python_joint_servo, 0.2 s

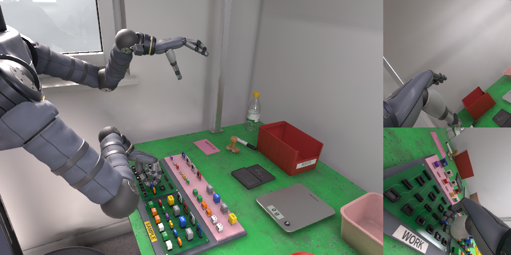R joints 34 17 -83 107 -9 -112 69, 407 -77 788, 3 -45 -89, 100 -6 6, 3, tips 13 39 124, 24 56 125, 7 57 126, -10 43 56, -22 42 51. L joints 60 13 -50 117 4 -83 47, 587 -26 1191, 64 -18 -74, -72 20 -67, 96, tips 15 12 123, 21 -106 124, 4 -106 125, -13 -107 122, -28 -104 102. Torso joints 723. Base. Camera 164 -823 1421, 42 78 -46, 89 -46 3
right.servo_j([0.598, 0.299, -1.447, 1.862, -0.161, -1.955, 1.198])
right.gripper.move(0.003)
right.move_thumb(0.013, 0.039, 0.124)
right.move_index(0.024, 0.056, 0.125)
right.move_middle(0.007, 0.057, 0.126)
right.move_ring(-0.010, 0.043, 0.056)
right.move_little(-0.022, 0.042, 0.051)
left.servo_j([1.046, 0.229, -0.867, 2.036, 0.069, -1.444, 0.820])
left.gripper.move(0.096)
left.move_thumb(0.015, 0.012, 0.123)
left.move_index(0.021, -0.106, 0.124)
left.move_middle(0.004, -0.106, 0.125)
left.move_ring(-0.013, -0.107, 0.122)
left.move_little(-0.028, -0.104, 0.102)
torso.move(0.723)
base.move(0.000, 0.000, 0.000)

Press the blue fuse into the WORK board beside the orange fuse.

right.servo_j([0.611, 0.300, -1.444, 1.883, -0.148, -1.974, 1.188])
right.gripper.move(0.008)
right.move_thumb(0.013, 0.036, 0.124)
right.move_index(0.024, 0.060, 0.125)
right.move_middle(0.007, 0.060, 0.126)
right.move_ring(-0.010, 0.044, 0.056)
right.move_little(-0.021, 0.042, 0.051)
left.servo_j([1.045, 0.230, -0.868, 2.037, 0.068, -1.443, 0.821])
